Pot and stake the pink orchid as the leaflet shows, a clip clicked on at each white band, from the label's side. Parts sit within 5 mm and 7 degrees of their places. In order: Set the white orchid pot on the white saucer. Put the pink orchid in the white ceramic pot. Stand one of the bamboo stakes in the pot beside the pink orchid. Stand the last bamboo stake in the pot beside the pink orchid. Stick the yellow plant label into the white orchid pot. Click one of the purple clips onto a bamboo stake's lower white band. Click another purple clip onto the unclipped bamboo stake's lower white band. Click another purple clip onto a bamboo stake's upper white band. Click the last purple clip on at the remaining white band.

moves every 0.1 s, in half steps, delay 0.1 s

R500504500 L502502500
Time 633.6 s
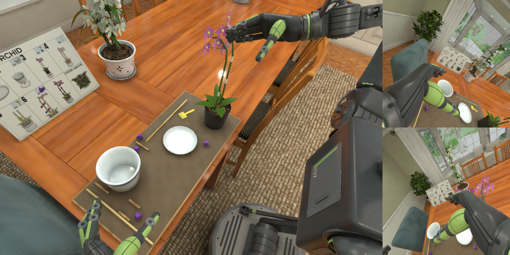C552 R537574376423542453448500585096t515488623i521606624m504606625r487607622l472604602e658566404 L475609282515536592599499484096t515512623i521394624m504394625r487393622l472396602e530655206

B500503496
B499510484
B498521469
B497531454
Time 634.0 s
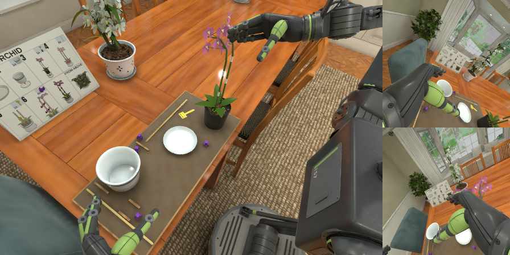C552 R539574377421542455450500587096t515488623i521606624m504606625r487607622l472604602e659565402 L474609285518537591598499481096t515512623i521394624m504394625r487393622l472396602e528655206

B497539443
B498545433
B498549429
B498550427
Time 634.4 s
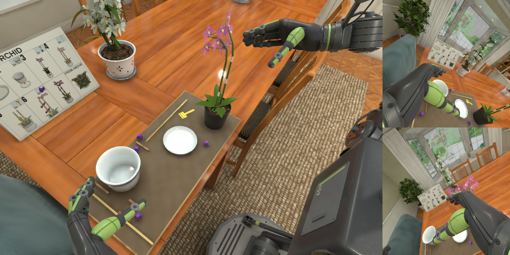C552 R547574372415542470466500594096t515488623i521606624m504606625r487607622l472604602e670565378 L467609292534536587593499464096t515512623i521394624m504394625r487393622l472396602e509655206

B498547431
B498543435
B498536446
B498528458
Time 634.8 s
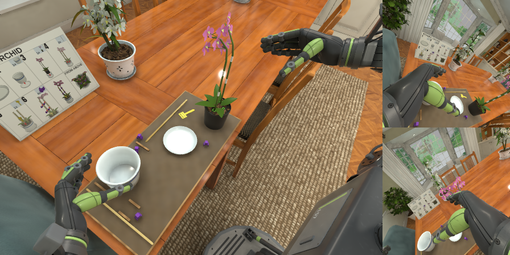C552 R555574365410542488486500599096t515488623i521606624m504606625r487607622l472604602e677566347 L461609304551536578584499446096t515512623i521394624m504394625r487393622l472396602e484655212

B498518473
B499508488
hold
R505504503
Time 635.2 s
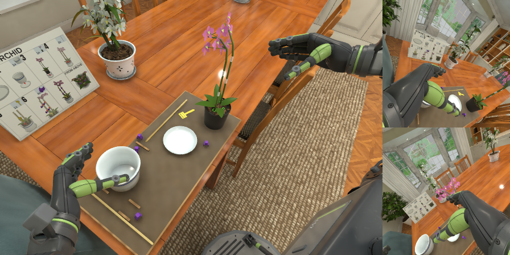C552 R557574363410542494493500600096t515488623i521606624m504606625r487607622l472604602e679566333 L459609308556536574580499440096t515512623i521394624m504394625r487393622l472396602e473655216

hold
hold
hold
hold
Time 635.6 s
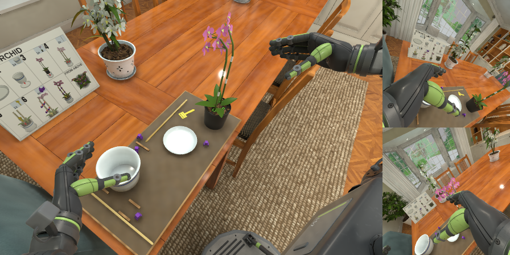C552 R558574363410542494493500600096t515488623i521606624m504606625r487607622l472604602e678566333 L460609308556536575580499440096t515512623i521394624m504394625r487393622l472396602e474655216

hold
L502502502
hold
L500504500t500496501i500504501m500505500r500505500l500503502
L494516503498494498500t500489501i500512501m500512500r500512500l500509505
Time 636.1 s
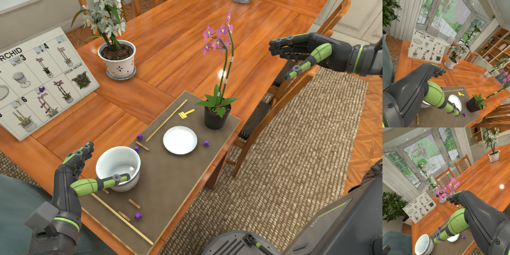C552 R558574363410542494493500600096t515488623i521606624m504606625r487607622l472604602e678566333 L459609308556536575580499440096t515512623i521394624m504394625r487393622l472396602e474655216

L486534511495486497500i500514501m500512500r500512500
L475558521491478495500t500487500i500512500m500512500r500512500l501509504
L464576529489472496500t500488500i500511500m500512500r500512500l501510503
R500504500 L461584531487468494500t500487500i500511500m500512500r500512500l501510502
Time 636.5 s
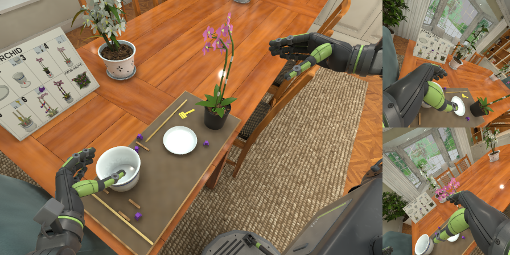C552 R558574363410542494493500600096t515488623i521606624m504606625r487607622l472604602e678566333 L456616311550538578585495448077t515500624i521409626m504407625r488407622l472405607e475657214

L459586532487464494500t500487500i500511500m500512500r500512500l500514501
L459588532487464494500t500499500i500502500m500504500r500506500l500506500
L459588534484464493500t500493500i500503500m500502500r500505500l500505500
L457588534484464493500t500499500i500504500m500504500r500503500l500503500
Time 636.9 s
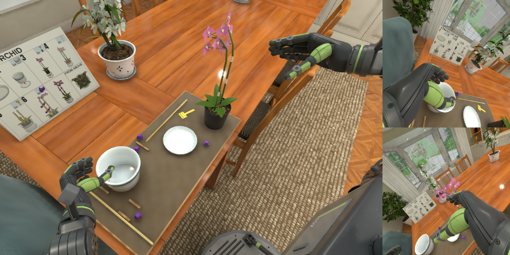C552 R558574363410542494493500600096t515488623i521606624m504606625r487607622l472604602e678565333 L447634318531544584595487471050t515486624i521421626m504421625r488421622l473420609e478661215

L457586534487464494500t500496500m500505500r500504500
L461584531487466494500t500499500i500501500m500502500
L464578529487470494500t501487498i500506499m500502499
L471558521491476497500t500497500i500501500m500501500
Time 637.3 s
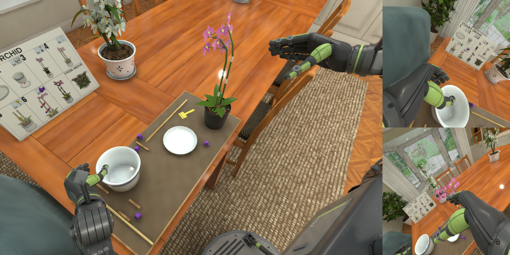C552 R558574363410542494493500600096t515488623i521606624m504606625r487607622l472604602e678565333 L437653325512552585598481498045t515484624i521424626m504424625r488425622l473423609e480667223

L482538515494484499500t500494499i500505499m500503499
L493518507496492499500t499504500i500498500m500501500
Lt499503500
hold
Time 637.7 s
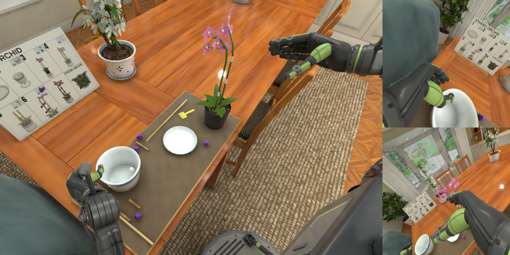C552 R558574363410542494493500600096t515488623i521606624m504606625r487607622l472604602e678565333 L432662329502556583597479511037t515478624i521427625m504426625r488425622l473423609e482669230

hold
hold
L502512510
L502524520
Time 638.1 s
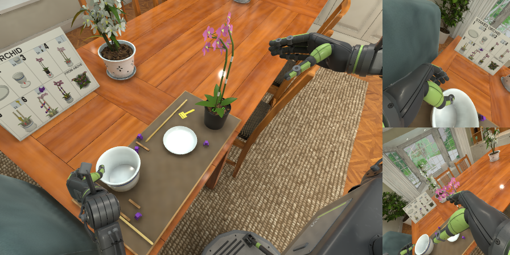C552 R558574363410542494493500600096t515488623i521606624m504606625r487607622l472604602e678565333 L432662329502556583597479511040t515480624i521426625m504426625r488425622l473423609e482669230

L503534530
L503542530
L504546522
L502544510
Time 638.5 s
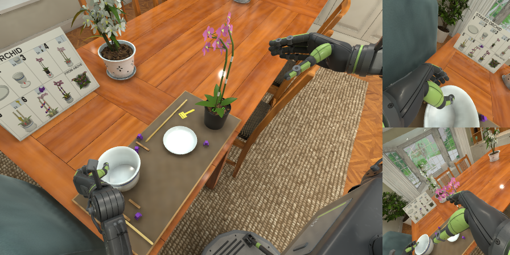C552 R558574363410542494493500600096t515488623i521606624m504606625r487607622l472604602e678565333 L433669335503557582597479511040t515480624i521425625m504426625r488425622l473423609e484672233

L500538502
L500528498
L500516498
hold
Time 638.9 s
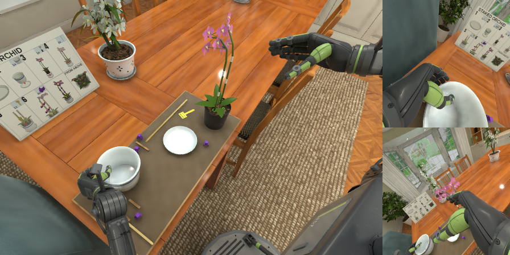C552 R558574363410542494493500600096t515488623i521606624m504606625r487607622l472604602e678565333 L433676335503557582597479511040t515480624i521425625m504426625r488425622l473423609e487674233

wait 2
Lt500496500i500504500m500504500r500505500l500505500
hold
Li500504500m500504500r500505500
Lt500497500i500504500m500504500r500505500l500505500
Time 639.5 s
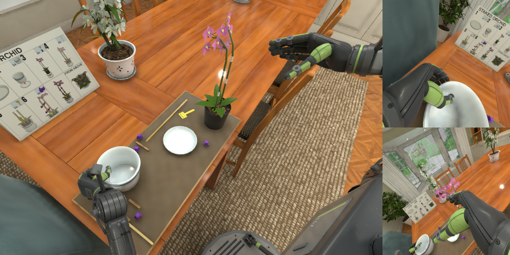C552 R558574363410542494493500600096t515488623i521606624m504606625r487607622l472604602e678565333 L433676335503557582597479511034t515478624i521428625m504429625r488429622l473427609e487675233

Lt500497500i500504500m500504500r500505500l500505500
Li500504500m500504500r500505500l500505500
Lt500497500i500504500m500504500r500505500l500505500
Lt500497500i500504500m500504500r500505500l500505500
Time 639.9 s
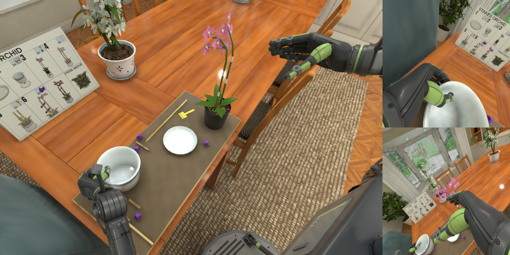C552 R558574363410542494493500600096t515488623i521606624m504606625r487607622l472604602e678565333 L433676335503557582597479511026t515475624i521433625m504433625r488435622l473432609e487675233

Lt500497500i500504500m500504500r500505500l500505500
Lt500497500i500504500m500504500r500505500l500505500
Lt500496500i500504500m500504500r500505500l500505500
Li500504500m500504500r500505500l500505500
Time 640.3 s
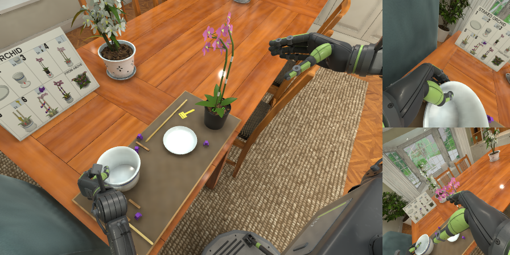C552 R558574363410542494493500600096t515488623i521606624m504606625r487607622l472604602e678565333 L433676335503557582597479511018t515471624i521438625m504438625r488441622l472438609e487675233

Lt500496500i500505500m500504500r500505500l500505500
Lt500496500i500505500m500504500r500505500l500506500
Lt500496500i500505500m500504500
Lt500496500i500505500m500504500r500500499
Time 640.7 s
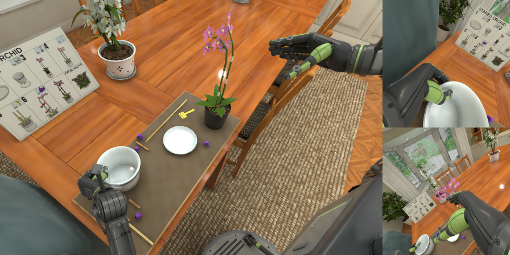C552 R558574363410542494493500600096t515488623i521606624m504606625r487607622l472604602e678565333 L433676335502557582597479511009t515467624i521443625m504443625r487446622l472445609e487675233

Lt500496500i500505500m500504500r500500499
Lt500496499i500502499m500501500r500502499l500502500
Lt501485495i499507497m500503498r500502499
Lt503474489i499512494m500506496r501503499
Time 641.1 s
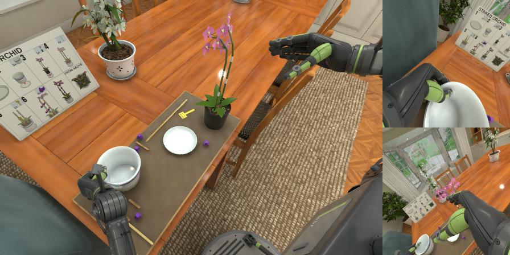C552 R558574363410542494493500600096t515488623i521606624m504606625r487607622l472604602e678565333 L433676335503557582597479511003t515465625i521448626m504446626r487447621l472448609e487675233

Lt504471486i499514493m500508495r501503499
Lt504471487i499515493m501509496l500501500
hold
Lr500504498
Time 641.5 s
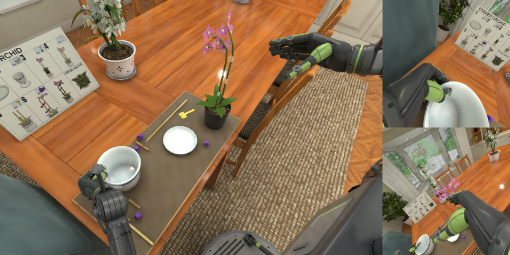C552 R558574363410542494493500600096t515488623i521606624m504606625r487607622l472604602e678565333 L433676335503557582597479511000t515462624i522449625m504446625r488448621l472449609e487675233

L500502500
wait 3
L498504500
hold
hold
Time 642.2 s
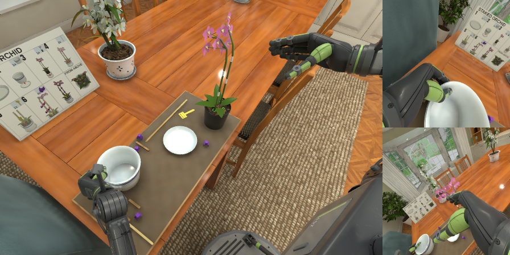C552 R558574363410542494493500600096t515488623i521606624m504606625r487607622l472604602e678565333 L433676336502556582597480511000t515462624i522449625m505447625r487448621l472450609e487675234

hold
L500488498
L502470500502500500500
L513450514504502499500
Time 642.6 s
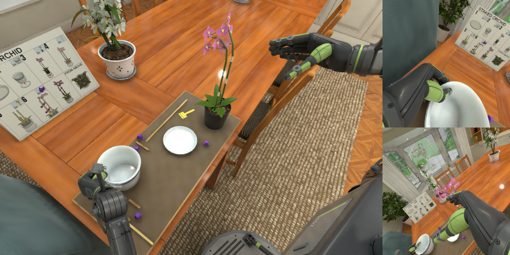C552 R558574363410542494493500600096t515488623i521606624m504606625r487607622l472604602e678565333 L433675335502557582597479511000t515462624i522449625m505446625r487448621l472450609e487674234

L532446529502504498500
L555458549501508496500e488484549
L568478563501510494500e498490555
L573490570501512494500t506471486i498513494m500510494e507494562
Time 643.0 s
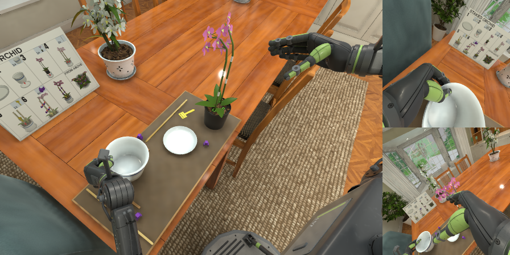C552 R558574363410542494493500600096t515488623i521606624m504606625r487607622l472604602e678565333 L441666343507556583597478507000t514463624i522450625m505446625r487446622l472450609e485673240

L574492572501510494500e511494565
L573494570501510494500
L573494570501512494500
L573494570501512492500
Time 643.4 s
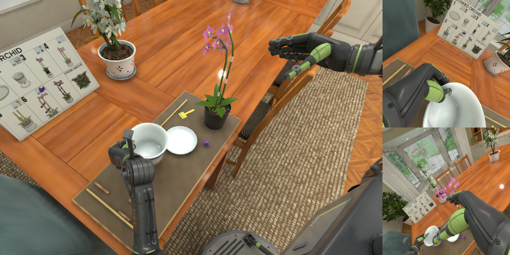C552 R558574364410542494493500600096t515488623i521606624m504606625r487607622l472604602e678565333 L458665359515556582597475500000t514463624i522450625m505446625r487446622l472450609e489673252

L573494568501510492500
L573494568501510494500e515480562
L573496568501512494500t507471486r502507497e499466553
L568502565501512494500e488458545
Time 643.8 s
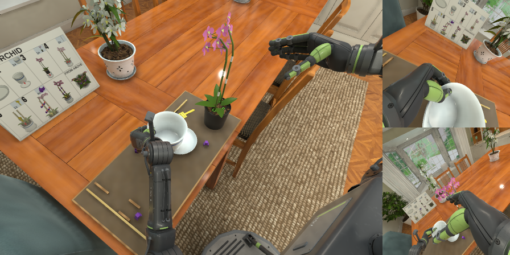C552 R558574364410542494493500600096t515488623i521606624m504606625r487607622l472604602e678565333 L474664374524555580595471492000t514462624i522450625m505446625r487446622l472450609e494671265

L556510553501508494500e494466538
L533524529e504486524
L512528508
L499520496
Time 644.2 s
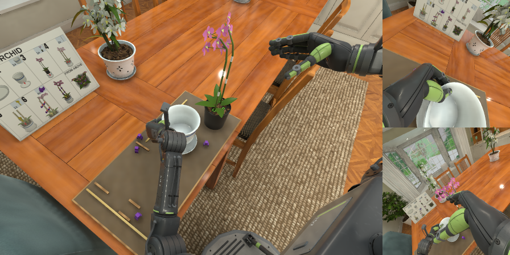C552 R558574364410542494493500600096t515488623i521606624m504606625r487607622l472604602e678565333 L484667384529554579594469487000t515463624i522450625m505446625r488446622l472450609e494666272

hold
hold
hold
hold
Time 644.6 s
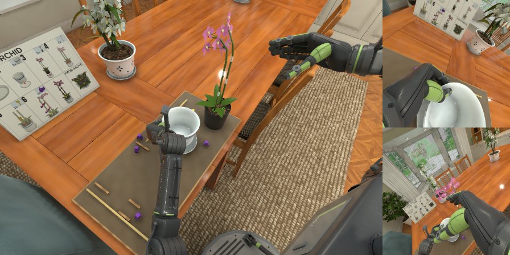C552 R558574364410542494493500600096t515488623i521606624m504606625r487607622l472604602e678565333 L484669384529554579594469487000t515463624i522450625m505446625r488446622l472450609e494668271

hold
hold
L499498496
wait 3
L499500494499500496500t508471486
L498502490497502494500
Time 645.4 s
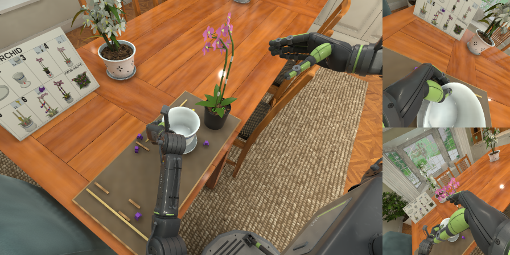C552 R558574364410542494493500600096t515488623i521606624m504606625r487607622l472604602e678565333 L484669384529554579594469487000t515463624i522450625m505446625r488446622l472450609e494668271

L500506490497502494500
L500508490497500494500
L499508492
L499508496
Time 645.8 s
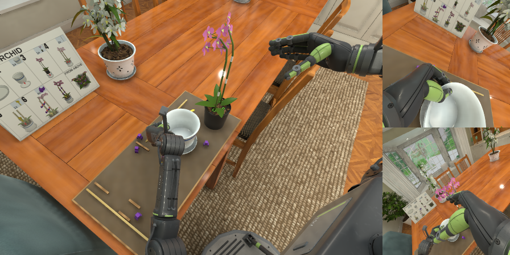C552 R558574364410542494493500600096t515488623i521606624m504606625r487607622l472604602e678565333 L484671382531555577593466487000t515463624i522450625m505446625r488446622l472450609e494668270

L500510498
L500510498
L499510496
L499510496
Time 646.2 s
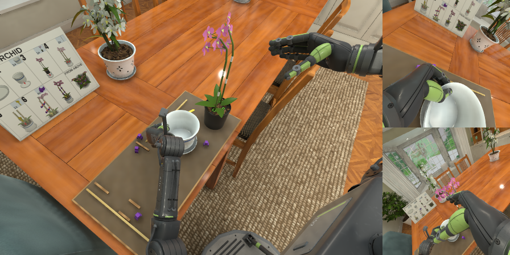C552 R558574364410542494493500600096t515488623i521606624m504606625r487607622l472604602e678565333 L484673382531555577593466487000t515463624i523450625m505446625r488446622l472450609e495669270

L499508496
L500506498
L500506498
L500504498
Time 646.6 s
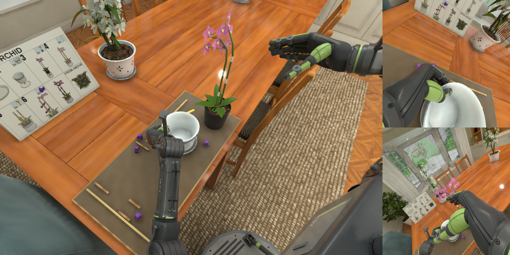C552 R558574364410542494493500600096t515488623i521606624m504606625r487607622l472604602e678565333 L484675382531555577593466487000t515463624i523450625m505446625r488446622l472450609e495670269

L499504496
L499506496
L499498496
hold
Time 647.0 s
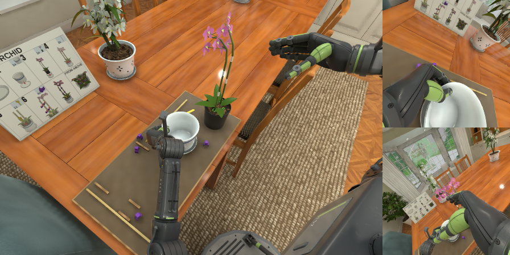C552 R558574364410542494493500600096t515488623i521606624m504606625r487607622l472604602e678565333 L484675382531555578593466487000t516463624i523449625m505446625r488447621l472450609e495670269

hold
hold
hold
hold
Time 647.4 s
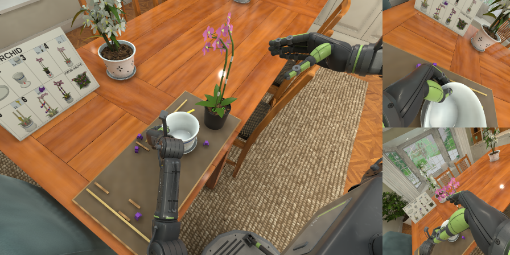C552 R558574364410542494493500600096t515488623i521606624m504606625r487607622l472604602e678565333 L484675382531555577593466487000t516463624i523449625m505446625r488446621l472450609e495670269

L500502498t507476490i497511495m500508496r500505497
Lt503490497i499504499m500503499r500502499
L500486498t500501500i501499500m500499500r500499500l500499500
L499466496t500503500i502497500m500497500r500497500l500497500e479474510
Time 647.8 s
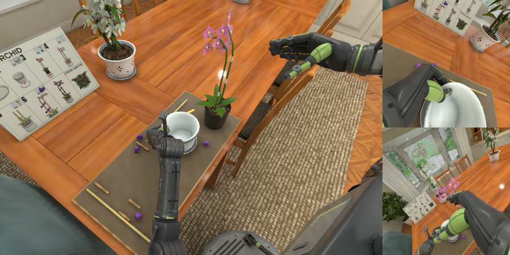C552 R558574364410542494493500600096t515488623i521606624m504606625r487607622l472604602e678565333 L484675382531555577593466487002t515464624i521449625m505445625r488446621l472450609e495670269

L496444487500500500500t501504500i501493501m500495500r500496500l499495500e471468507
L489440473t501513499i500482500m500489499r500485500l500481500e472470501
L491454473t500511500i499485500m500486500r500486500e479478498
L492472477r500491500
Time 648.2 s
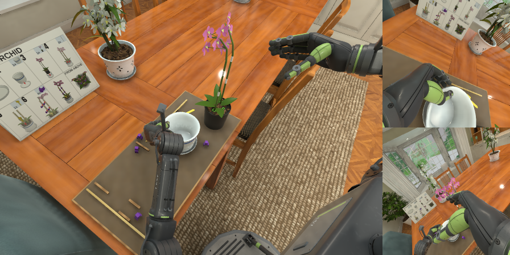C552 R558574364410542494493500600096t515488623i521606624m504606625r487607622l472604602e678565333 L483663379530555578593466488021t516472624i523437625m505437625r488435622l471438610e491666270

L495490485i499496500m499495500r500497500l501493500
Li499499500l501496500
Lm500501500
hold
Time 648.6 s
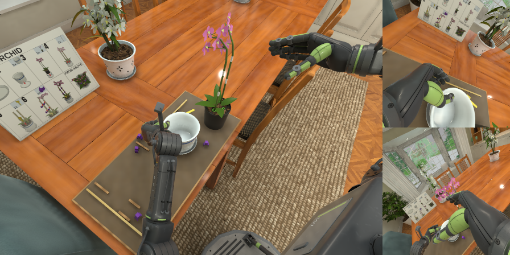C552 R558574364410542494493500600096t515488623i521606624m504606625r487607622l472604602e678565333 L482661377531555577593466488033t515477624i521430625m504429625r488430622l473427610e489664268

R499502496
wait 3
Ri501500500r500492501l500499501
Ri502500500m501500500r500462496l502480507
Rm502500500r502437471l505448498
Ri502500500m502500500r502446450l507437471
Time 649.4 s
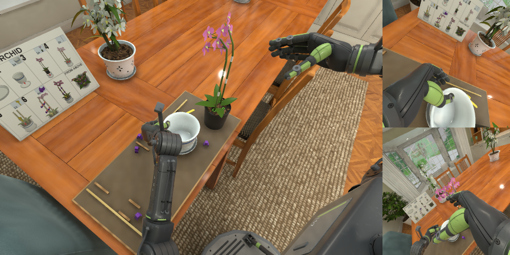C552 R558574364410542494493500600096t515488623i522605624m504606625r487581621l473592607e678565333 L482661377531556577593466488032t515477624i521430625m504430625r488429622l473427609e489665268

Rr502473451l505458452
Rr501495473l502486464
Rl500501482
Rr500501497l500501496
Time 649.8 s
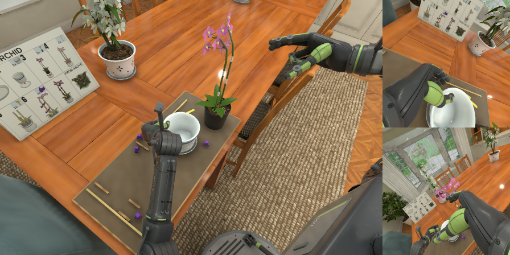C552 R558574364410542494493500600096t515488623i524605624m506606625r490540569l478538566e678565333 L482661377531555577593466488032t515477624i521430625m504430625r488429622l473427609e489665268

R505506507500500502500t500511501i500485501m500488500l501501496 L493494495502508502500
R516510524501502506500t500512501 L483478487505522507500
R533514549500506510500t500513501i500487500m500488500 L472464479508534511500
R547520571500510514500t500505500i500497500m500495500 L465454476512544512500
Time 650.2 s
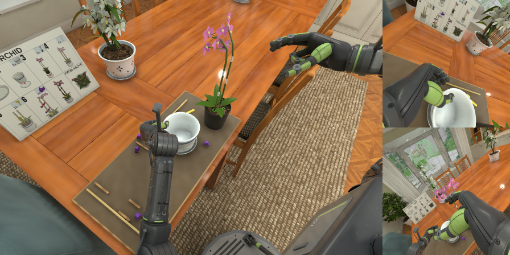C552 R559575366409541494493500600084t515496624i524593626m506597625r490540566l479539560e680568334 L481659376535555576593468480032t515477624i521430625m504430625r488429622l473427609e487664266

R555530584501512516500t500506500i500498500m500495500 L461448474513548514500
R554538588499514516500t500502500m500499500 L459444473513550516500
R550544587497516515500t500509501i500494500m500496500r500500498l500500499 L461446472513550516500
R540550578496518513500t500504500i500499500m500498500r501500500l500499500e512594532 L465452474513546514500
